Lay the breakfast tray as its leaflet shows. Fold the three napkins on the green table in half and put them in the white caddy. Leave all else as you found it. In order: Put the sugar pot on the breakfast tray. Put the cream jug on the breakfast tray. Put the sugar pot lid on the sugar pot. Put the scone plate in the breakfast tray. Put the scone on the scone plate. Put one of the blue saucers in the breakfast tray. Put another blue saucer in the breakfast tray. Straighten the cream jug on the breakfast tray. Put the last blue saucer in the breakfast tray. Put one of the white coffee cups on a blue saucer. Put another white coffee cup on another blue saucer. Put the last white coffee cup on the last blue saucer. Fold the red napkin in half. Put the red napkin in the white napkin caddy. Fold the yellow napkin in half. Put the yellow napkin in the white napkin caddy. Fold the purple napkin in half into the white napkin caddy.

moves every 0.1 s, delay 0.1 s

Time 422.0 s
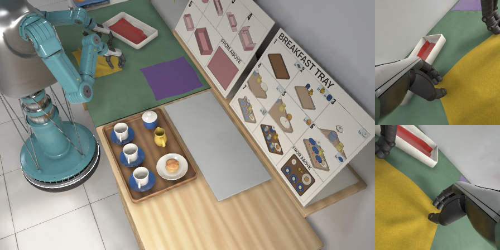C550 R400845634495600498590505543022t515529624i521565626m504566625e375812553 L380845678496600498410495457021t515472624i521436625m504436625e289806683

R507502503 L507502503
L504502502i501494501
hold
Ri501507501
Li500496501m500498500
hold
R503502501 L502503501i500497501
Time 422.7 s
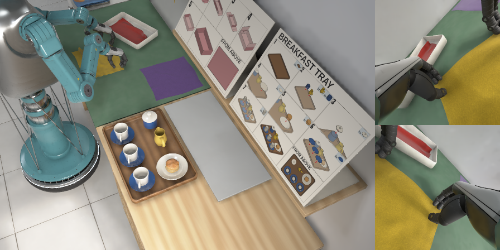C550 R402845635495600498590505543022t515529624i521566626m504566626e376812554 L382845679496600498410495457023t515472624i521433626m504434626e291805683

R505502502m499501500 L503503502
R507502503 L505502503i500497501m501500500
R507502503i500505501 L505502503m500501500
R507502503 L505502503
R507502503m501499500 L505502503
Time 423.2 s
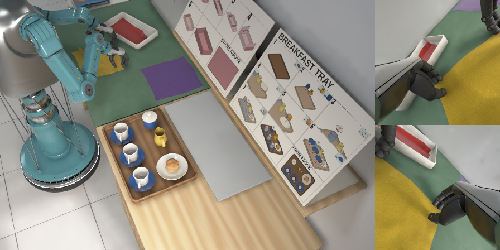C550 R404845636495600498590505543023t515529624i521566626m503567625e377812555 L384845680496600498410495457022t515472624i521436626m505434625e292805683

R507502503 L506502503i501494501m500501500
R507502503 L506502503
R508502503i500506501 L505502503
R508502503 L505502503
R507502503 L505502503
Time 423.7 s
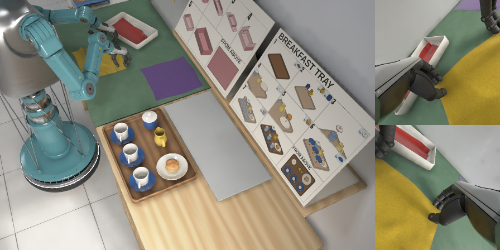C550 R407845638495600498590505543022t515529624i521565625m504565625e378812556 L386845681496600498410495457021t515472624i521436625m504435625e294804683

R507502503 L505503503i500493501
R506502503i500506501 L504503502
hold
hold
hold
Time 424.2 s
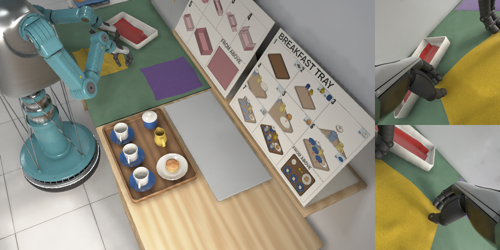C550 R409845639495600498590505543022t515529624i521565625m504565625e379811558 L388845682496600498410495457021t515472624i521435625m504435625e296803683

R501499500t500497500i501509501m499503500 L501500501t500503500i500490501m500496500
R501497500t500493500i501513500m499508500 L500497500t500507500i500485500m499491500
R499493499500500499500i501512500m500507500 L498493499t500506500i500486500
R494489497i500502500m500504500 L494490498501500499500i500496500m500496500
R486490492500499499500i499496500 L485490495i500505500
R478493487500499498500i499494500 L477493491501500499500i500507500m500501500
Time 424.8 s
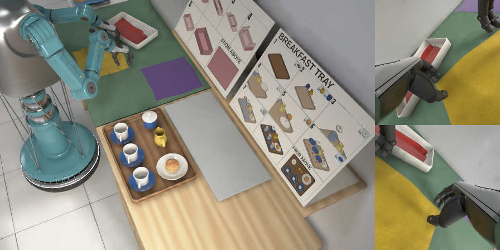C550 R408843638496600498590504543038t515522624i522578626m504572625e379811557 L387843681496600498410496457039t515478624i521421625m504427625e295803684

R471497483501500498500 L469497488501500499500m500501500
R467499480 L464499487501500499500
R466500480500500499500 L463500487500500499500i500501500
R468500481500500498500e485499479 L465500487500500499500
R473502484 L471502489
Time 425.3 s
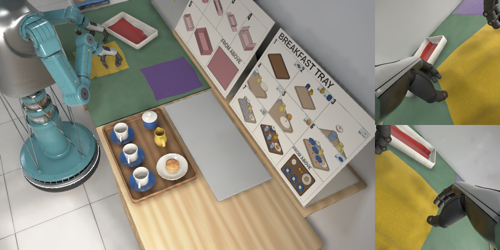C550 R394841629499600499590501544036t515522624i521572626m504572625e371812548 L371841676499600500410499457035t515478624i521428626m504428625e281808684

R480505487 L479505492501500500500
R487508492500500500500 L487508495
R493509496 L493509498500500500500
R497508498 L497507499
R499505499 L498505500
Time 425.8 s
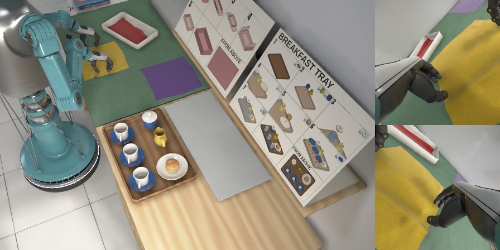C550 R385843624501600500590500543036t515522624i521572626m504572625e366812541 L361843672500600500410500457035t515478624i521428626m504428625e271810683

L499503500
hold
hold
hold
R501501501 L501500500
R502502501 L503501501
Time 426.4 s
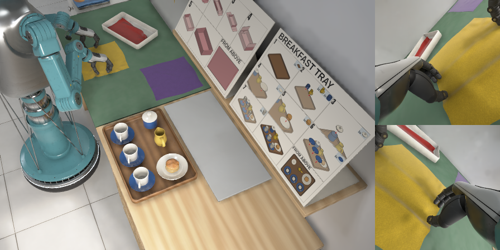C550 R384844623500600500590500543036t515522624i521572626m504572625e366811540 L361845672500600500410500457035t515478624i521428626m504428625e270810682

R503502502
R502502501 L502501501
R501502500 L501501501
R500503500 L500502500
R500503500 L500503500
